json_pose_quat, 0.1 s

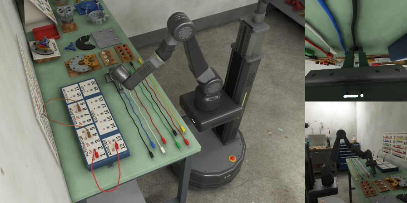R 541 -246 16, 4 -71 -71, 100 6 0, 11. Base. Camera 826 958 1146, -27 -62 -74, -91 42 -1
{"arm": {"position": [0.541, -0.246, 0.016], "rotation": [0.278, 0.633, 0.673, -0.264], "gripper": 0.011}, "base": [0.000, 0.000, 0.000]}

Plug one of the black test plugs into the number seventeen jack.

{"arm": {"position": [0.540, -0.245, 0.054], "rotation": [0.279, 0.639, 0.669, -0.257], "gripper": 0.000}}
